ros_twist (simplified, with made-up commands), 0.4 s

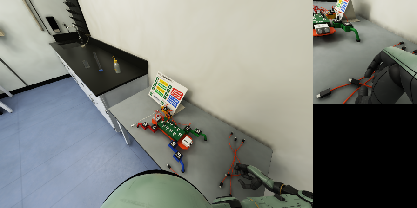R 259 -496 39, 2 50 -87, 100 -7 -3, 12, tips 23 34 129, 24 78 131, 8 52 90, -13 49 79. Base. Head 0 44. Camera 112 -1 807, 72 0 -69, 0 -100 0

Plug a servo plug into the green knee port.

twist: {linear: {x: 0.039, y: 0.058, z: -0.051}, angular: {x: 0.06, y: 0.00, z: 0.08}}
gripper: {position: 0.012}
thumb: {thumb_x: 0.000, thumb_y: 0.000, thumb_z: 0.000}
index: {index_x: 0.000, index_y: 0.000, index_z: 0.000}
middle: {middle_x: 0.000, middle_y: 0.000, middle_z: 0.000}
ring: {ring_x: 0.000, ring_y: 0.000, ring_z: 0.000}
cmd_vel: {linear: {x: 0.000, y: 0.000}, angular: {z: 0.000}}
head: {pan: 0.00, tilt: 0.00}
